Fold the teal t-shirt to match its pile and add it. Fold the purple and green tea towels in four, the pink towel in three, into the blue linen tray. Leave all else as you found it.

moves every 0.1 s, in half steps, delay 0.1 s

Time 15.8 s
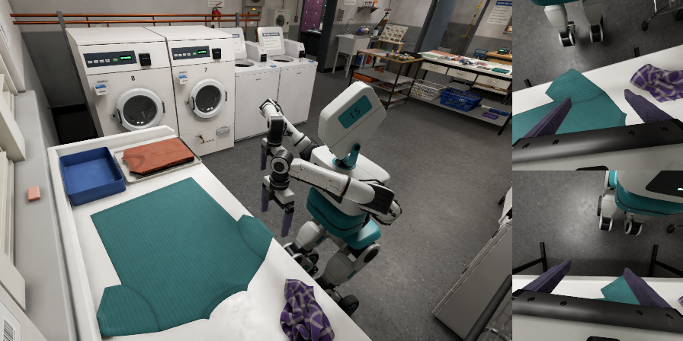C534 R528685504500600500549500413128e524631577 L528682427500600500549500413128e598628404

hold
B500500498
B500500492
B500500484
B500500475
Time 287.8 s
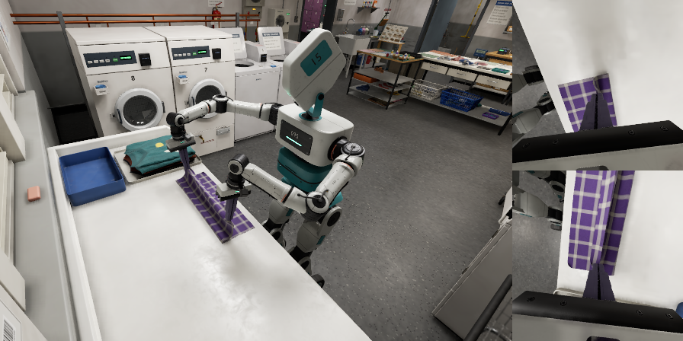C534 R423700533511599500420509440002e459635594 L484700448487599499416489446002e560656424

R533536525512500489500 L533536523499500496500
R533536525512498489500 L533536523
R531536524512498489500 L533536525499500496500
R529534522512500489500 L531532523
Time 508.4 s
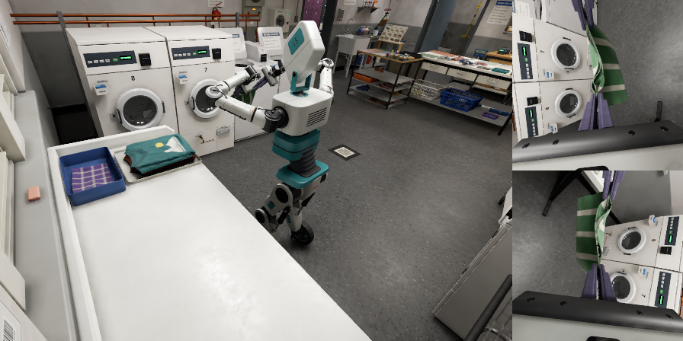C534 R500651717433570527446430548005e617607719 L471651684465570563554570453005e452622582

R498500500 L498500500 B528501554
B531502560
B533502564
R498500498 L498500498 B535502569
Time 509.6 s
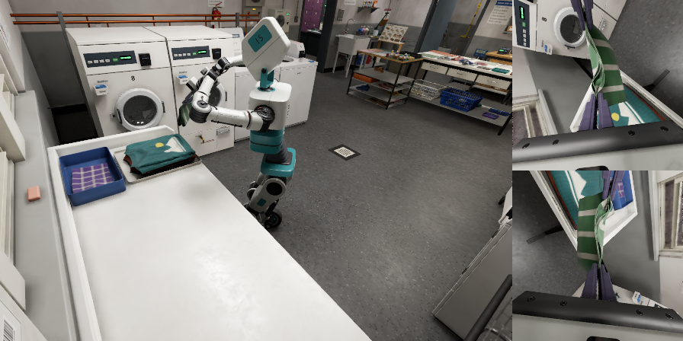C534 R403651669431570482428431507005e497607740 L400651625435570530571570493005e444622531

L500500498 B542503582
B541503580
B539503577
B538502574
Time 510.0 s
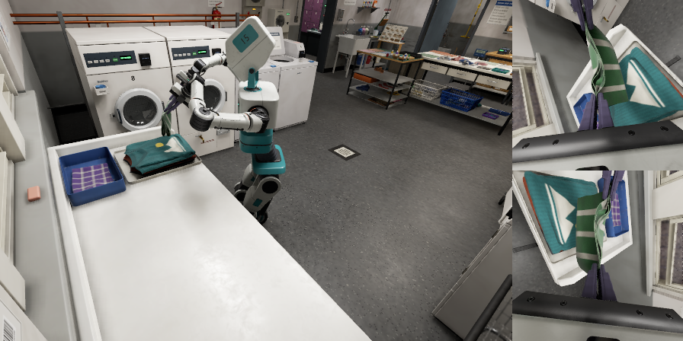C534 R377652635438570465429431489005e449607727 L384651591430570513571570511005e450622512

B536502570
R500500502 B533502566
B531502561
L502498500 B528502555
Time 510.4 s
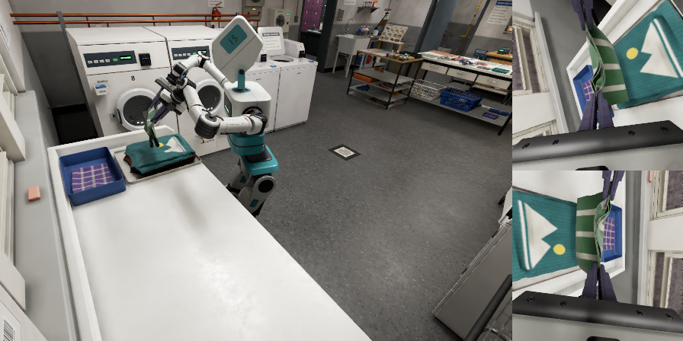C534 R361652601447570453433431474005e412607707 L377652560428570498567570526005e459622497

B525501549
R502498502 L500500502 B522501543
B519500537
B515500530
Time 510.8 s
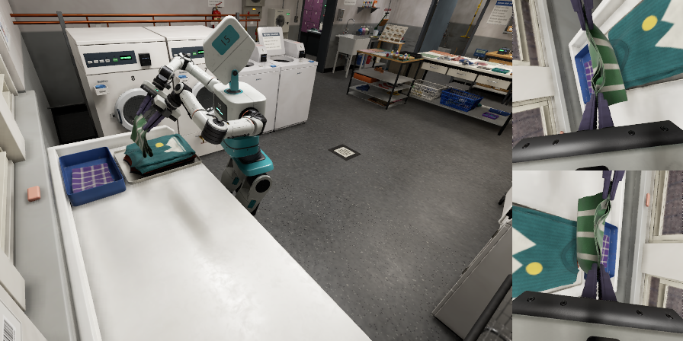C534 R354652575454570445438431464005e389607687 L377651537430570487562570536005e467622487

R500500502 B511500522
L500498502 B508500515
R499500504 L499498504 B504500508
R500500502
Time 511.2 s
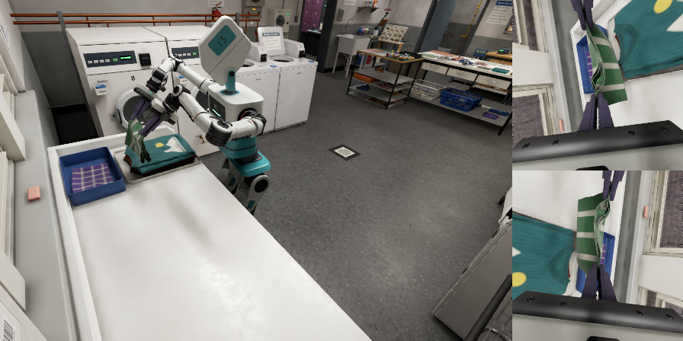C534 R353651563458570442441431459005e379607678 L377651527431570482559570541005e472622484

hold
hold
hold
hold
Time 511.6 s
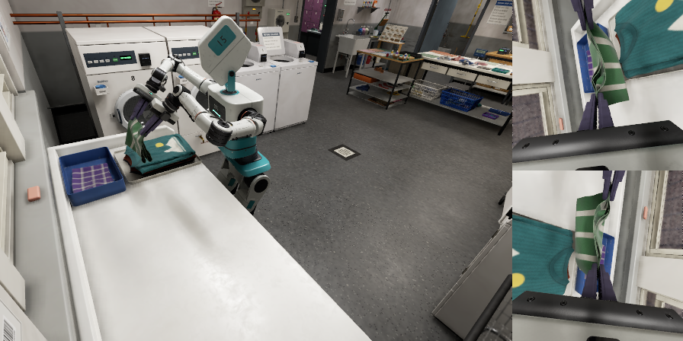C534 R353651563459570441441430459005e378607677 L377651527431570481559570541005e472622484

hold
hold
hold
hold
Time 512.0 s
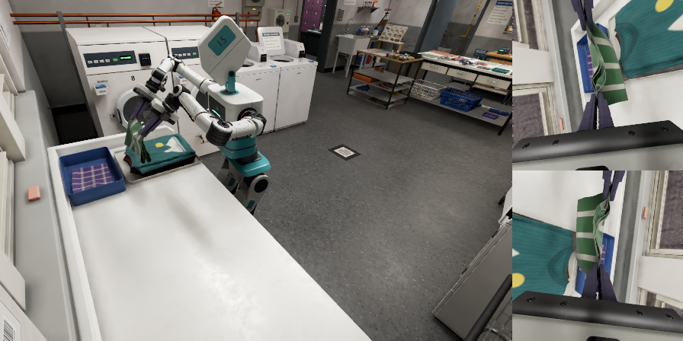C534 R353651563459570441441431459005e378607677 L377651527431570481559570541005e472622484

hold
R484500502 L484500500
R465500501500500502500 L465500501500500502500
R445502500498500502500 L447502501
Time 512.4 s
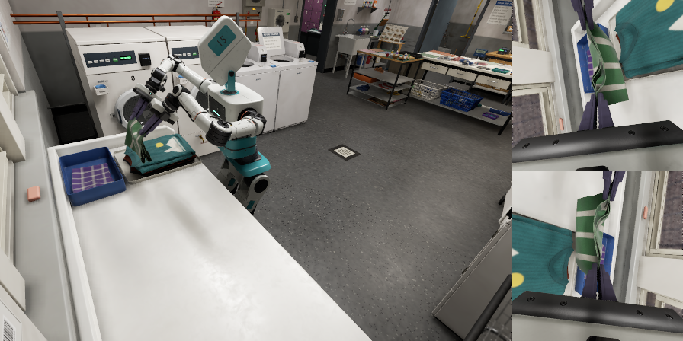C534 R352651563459570441441430459005e378608677 L377651527431570481559570541005e471622484

R433502501497500504500 L436502499497498504500
R428500498497498504500 L430502498497498504500
R428500496497498504500 L430500496497500506500
R430502494497500504500 L432500495497500506500
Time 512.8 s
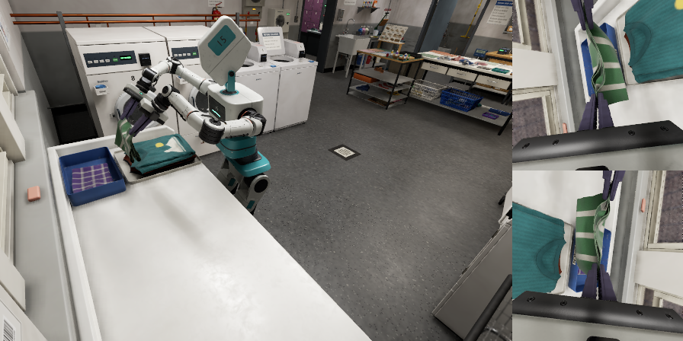C534 R338652563458568440442429460005e376611677 L363652527430569480558571540005e463622489

R432502493497500506500e492506485 L433502491
R433502491 L435502489497498504500
R435504489497500504500 L435502487497498506500
R437504485497500504500 L437504485
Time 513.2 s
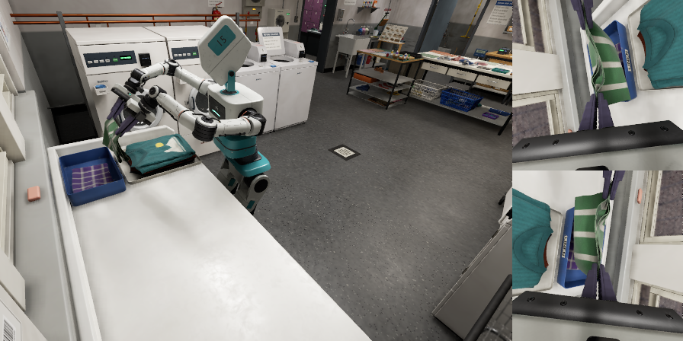C534 R323652561456566439444427460005e374613673 L348652525429567478556573539005e455623495

R438504483497500504500 L438504483499500504500
R440504482497500506500 L440504480497500506500
R442504480 L441504478497500506500
R443504476497500506500 L443504476497500506500
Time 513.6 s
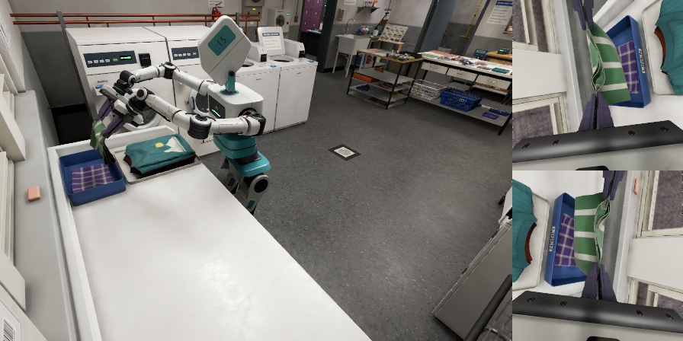C534 R309653557455564438446425462005e371616667 L335653521427565477554575538005e449625501

R443506472497500508500 L445506474497500508500
R442510470492500511500 L444510468492500511500
R442512464490500513500 L440512463490500515500
R441518461490500515500 L439518459490500517500
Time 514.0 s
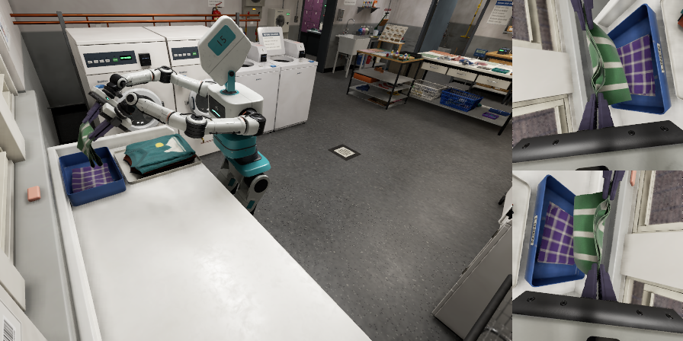C534 R297655551452560436450422464005e369621658 L322655515424560475551578536005e443628508

R439522457490500517500e495530451 L441524457490500517500
R443528458488500516500 L443528458490500517500
R449532461488500516500 L449530461488500516500
R456534468488502516500 L456536466488498516500
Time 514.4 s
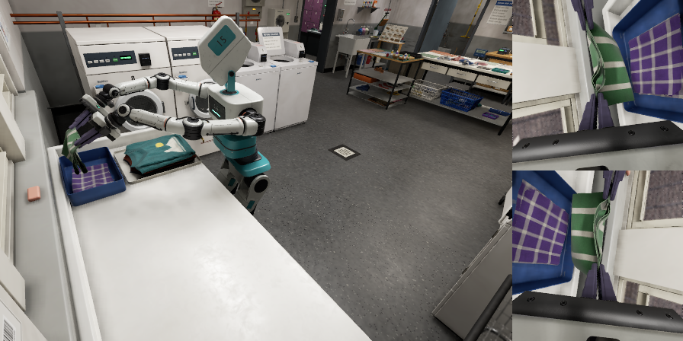C534 R284660542447550431458414470005e367628647 L310660506418550471542586530005e439634514

R463538473490502517500 L466540471490498517500
R474546480492500515500 L474546480492500513500
R484556488492500511500 L482554485493500509500
R487562492493500507500 L487562492495500507500
